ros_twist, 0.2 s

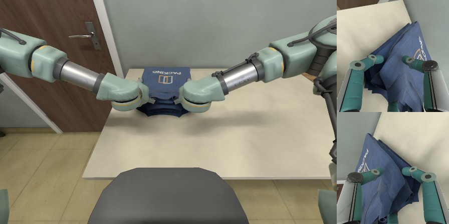R 572 -86 885, 80 -3 -60, -60 2 -80, 48, tips 0 -32 146, 28 16 146, -28 17 147. L 580 113 884, 80 -2 -60, 60 -2 80, 48, tips 0 32 147, 28 -16 147, -28 -16 146. Base. Head 0 45. Camera 107 0 1245, 70 0 -71, 0 -100 0

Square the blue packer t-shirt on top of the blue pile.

right_twist: {linear: {x: 0.000, y: 0.000, z: 0.004}, angular: {x: 0.00, y: 0.00, z: 0.00}}
right_gripper: {position: 0.047}
right_thumb: {thumb_x: 0.000, thumb_y: 0.000, thumb_z: 0.000}
right_index: {index_x: 0.000, index_y: 0.000, index_z: 0.000}
right_middle: {middle_x: 0.006, middle_y: -0.008, middle_z: -0.003}
left_twist: {linear: {x: 0.000, y: 0.000, z: 0.004}, angular: {x: 0.00, y: 0.00, z: 0.00}}
left_gripper: {position: 0.048}
left_thumb: {thumb_x: 0.000, thumb_y: 0.000, thumb_z: 0.000}
left_index: {index_x: 0.000, index_y: 0.000, index_z: 0.000}
left_middle: {middle_x: 0.000, middle_y: 0.000, middle_z: 0.000}
cmd_vel: {linear: {x: 0.000, y: 0.000}, angular: {z: 0.00}}
head: {pan: 0.00, tilt: 0.00}
